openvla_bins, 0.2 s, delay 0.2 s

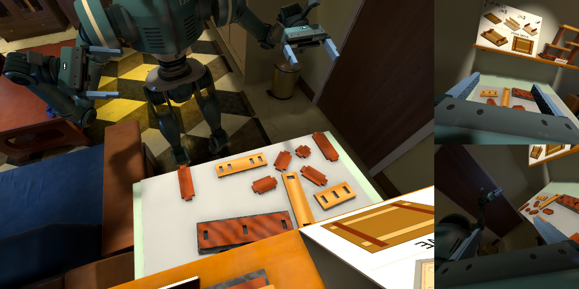R -267 -187 517, 98 -2 19, 6 98 -18, 110. L 277 -242 558, 17 88 -44, -98 17 -4, 110. Base. Camera 705, -7 -57 -82

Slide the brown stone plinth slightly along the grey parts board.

128 128 128 128 128 128 255 117 125 129 107 134 131 255 128 128 128
